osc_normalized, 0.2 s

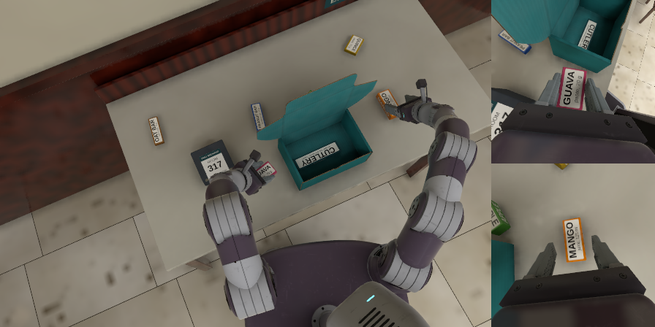R 607 -374 843, 61 20 -77, 31 -95 0, 69. L 392 118 919, 35 -54 -77, -85 -53 -1, 47. Base. Camera 31 147 2119, 31 2 -95, -10 -99 -6

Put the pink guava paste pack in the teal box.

[0.000, 0.000, 0.000, 0.000, 0.000, 0.000, -0.46, 0.121, -0.277, 0.002, -0.005, -0.002, -0.068, 0.04, 0.000, 0.000, 0.000]
